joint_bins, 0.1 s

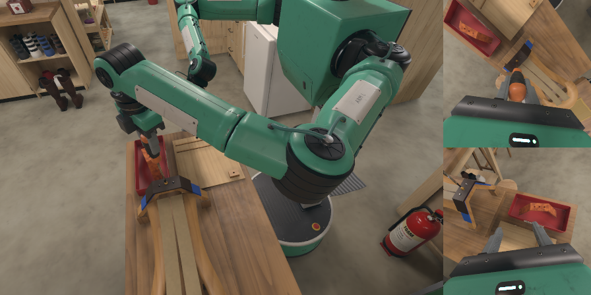R joints 91 28 -105 117 44 -62 -103, 576 1 236, 57 31 -77, 47 -88 -1, 66. L joints 94 39 -81 86 -87 102 -100, 657 231 375, -1 0 -100, -53 85 1, 29. Torso joints 775. Base. Camera 583 676 798, -16 -67 -73, -96 26 -3

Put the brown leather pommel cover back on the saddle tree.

128 128 128 128 128 128 128 152 128 128 128 128 129 128 171 31 128 128 128 128
